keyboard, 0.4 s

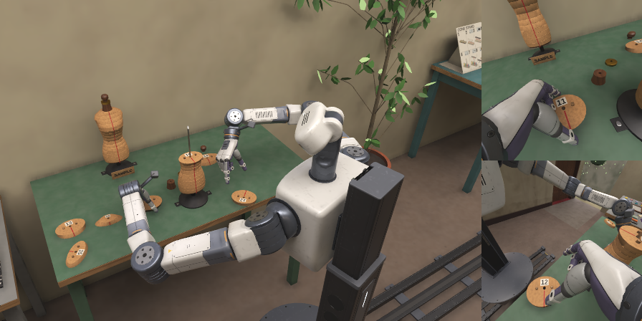R -8 977 1245, 33 91 -27, -61 -1 -79, 66, tips 15 -8 124, 15 102 125, 6 44 74, -10 40 66, -22 39 60. L -352 1090 1205, 35 91 24, 59 -2 -81, 65, tips 15 8 124, 15 -99 126, 6 -44 74, -10 -40 66, -22 -39 60. Base. Camera 1889, 1 59 81, 100 -1 0

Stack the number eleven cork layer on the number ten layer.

R> x1 L> x17 thumb 0 -11 0 index 0 10 1
